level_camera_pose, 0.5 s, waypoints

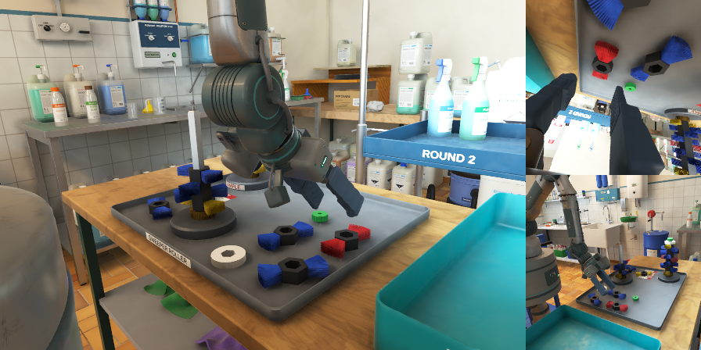R 86 205 558, 44 73 53, -77 0 64, 57. Camera 303, -1 28 96, 100 4 0
R521551390544573553423500564057

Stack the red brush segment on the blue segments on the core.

R525554390546573551426500568057
